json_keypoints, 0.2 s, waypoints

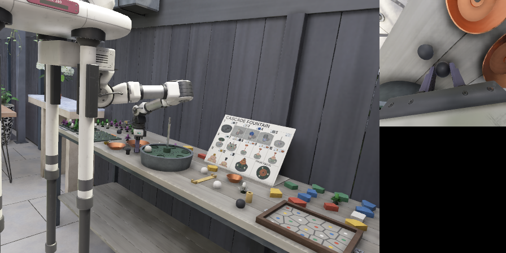R 587 198 25, 0 1 -100, 53 85 0, 34. Base. Camera -300 -1004 446, 73 67 -17, 69 -72 11
{"arm": {"points": [587.3, 196.8, 144.7, 572.6, 174.9, 24.6, 601.0, 220.5, 24.9]}, "base": [0.0, 0.0, 0.000]}

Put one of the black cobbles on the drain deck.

{"arm": {"points": [584.3, 184.8, 178.7, 578.6, 176.6, 58.7, 589.1, 194.8, 58.8]}, "base": [-0.1, 0.0, 0.000]}
